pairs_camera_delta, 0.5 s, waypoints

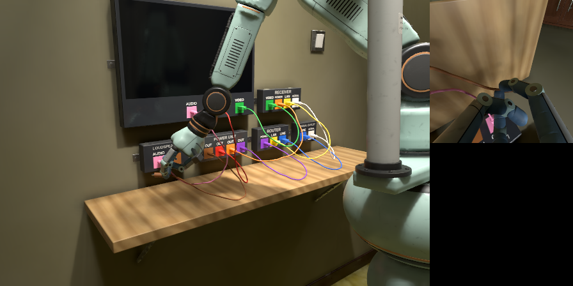R -133 88 895, -56 79 24, -82 -57 -2, 14, tips 0 28 102, 8 -1 141, -8 0 142. Base. Camera 1171, -1 -98 -22

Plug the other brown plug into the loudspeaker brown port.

position x=+58 y=-21 z=+44 rotation rx=+0.8 ry=+32.6 rz=+7.2 grip=+1 thumb thumb_x=+0 thumb_y=+0 thumb_z=+0 index index_x=-15 index_y=-1 index_z=-8 middle middle_x=+18 middle_y=-4 middle_z=-12 | base forward=+0 left=+0 turn_left=+0.0
